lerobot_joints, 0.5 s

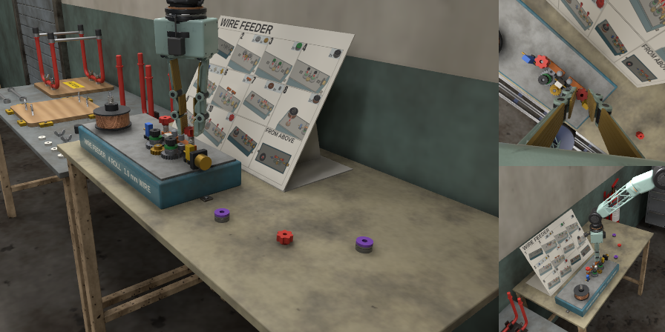R joints -19 47 86 0 47 167, 862 290 969, 0 0 -100, 54 -84 0, 28. Torso joints 157. Base. Camera 309 -644 1308, 57 73 -38, 79 -61 1
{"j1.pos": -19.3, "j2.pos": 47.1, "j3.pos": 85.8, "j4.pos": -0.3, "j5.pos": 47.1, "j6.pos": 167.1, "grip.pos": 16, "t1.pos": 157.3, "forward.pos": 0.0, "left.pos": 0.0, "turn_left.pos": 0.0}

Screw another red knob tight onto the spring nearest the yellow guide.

{"j1.pos": -19.4, "j2.pos": 47.2, "j3.pos": 85.8, "j4.pos": -0.4, "j5.pos": 47.0, "j6.pos": 138.8, "grip.pos": 22, "t1.pos": 157.3, "forward.pos": 0.0, "left.pos": 0.0, "turn_left.pos": 0.0}
